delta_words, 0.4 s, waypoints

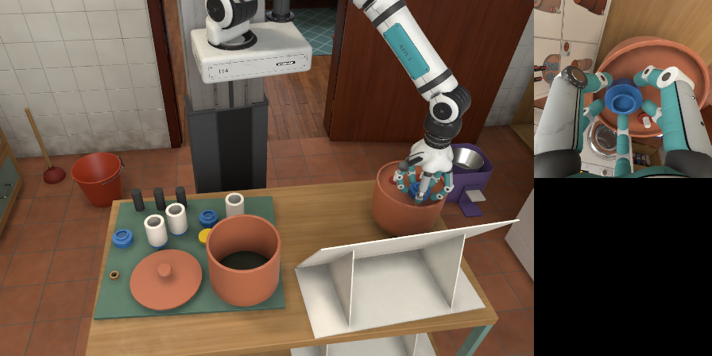R 401 763 806, 0 100 0, 36 0 93, 56, tips 0 -36 147, 35 -12 147, 21 29 146, -21 29 146, -34 -11 147. Base. Camera 922, 1 67 74, 100 -1 0

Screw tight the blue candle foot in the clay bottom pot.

R right 0 ccw 3 close 10t500505500i495502500m497497500r503496500l507502500 B500500500
